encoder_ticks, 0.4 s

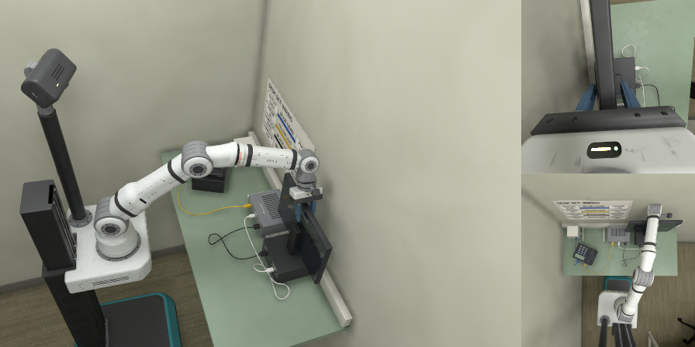R joints 8 43 56 -19 78 81, 731 -164 292, 2 -32 -95, -100 -7 0, 45. Torso joints 590. Base. Camera 187 -1031 1458, 27 66 -70, 96 -28 10
2139,2539,2686,1837,2930,2974,45,590,0,0,2048

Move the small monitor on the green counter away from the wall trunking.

2139,2541,2683,1837,2932,2974,0,590,0,0,2048
